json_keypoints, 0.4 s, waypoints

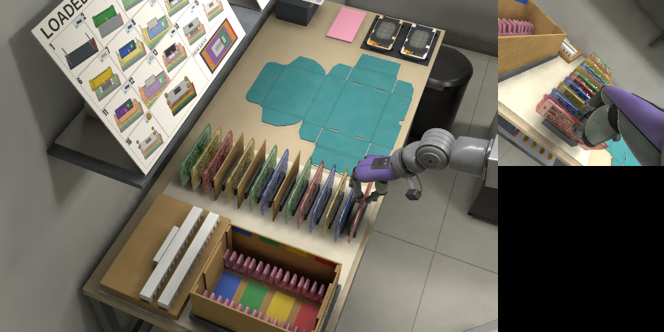R 621 165 107, 0 -1 -100, 95 32 0, 4, tips 15 40 122, 23 59 122, 7 58 124, -8 29 70, -16 30 60. Base. Camera 292 946 1205, 42 -48 -77, -76 -65 0
{"arm": {"points": [620.6, 165.5, 226.8, 609.4, 161.0, 106.8, 631.9, 168.7, 106.7], "thumb": [15.2, 39.5, 121.8], "index": [23.2, 58.8, 122.1], "middle": [6.9, 57.9, 123.5], "ring": [-8.0, 28.8, 69.8], "little": [-16.4, 30.2, 60.2]}, "base": [0.0, 0.0, 0.000]}

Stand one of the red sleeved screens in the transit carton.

{"arm": {"points": [612.0, 195.2, 291.3, 602.2, 191.4, 171.4, 621.0, 198.1, 171.3], "thumb": [16.2, 50.3, 117.7], "index": [22.5, 55.0, 121.3], "middle": [5.6, 50.3, 120.6], "ring": [-8.0, 27.9, 64.9], "little": [-16.5, 30.8, 57.5]}, "base": [-0.1, -0.1, 0.000]}
